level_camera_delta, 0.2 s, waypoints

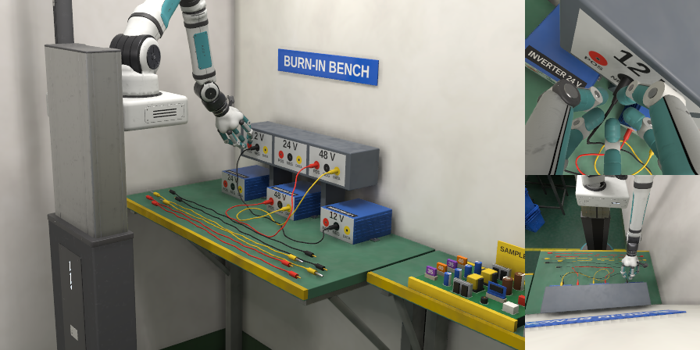R -59 521 2464, 49 77 41, 42 20 -89, 25, tips 0 -21 147, 20 -6 146, 12 17 147, -12 16 146, -16 -5 145. Base. Camera 752, 0 25 97, 100 -1 0

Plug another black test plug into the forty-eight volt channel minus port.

R474495503500484500501t500501500i501500500m500500500r499502501l497499502 B500500500
